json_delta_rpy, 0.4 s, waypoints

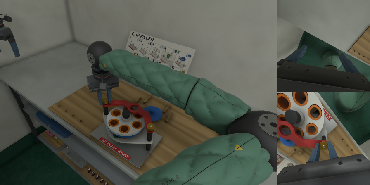R 647 -155 161, 0 0 -100, -69 72 0, 25. L 714 405 237, 0 0 -100, 0 -100 0, 110. Base. Camera 167 -450 647, 75 24 -62, 33 -94 4

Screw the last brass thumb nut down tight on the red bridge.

{"right": {"position": {"x": 0.0, "y": 0.0, "z": -1.2}, "rotation": {"roll": -0.1, "pitch": 0.1, "yaw": -0.5}, "grip": 0.14}, "left": {"position": {"x": 0.0, "y": 0.1, "z": -0.1}}}
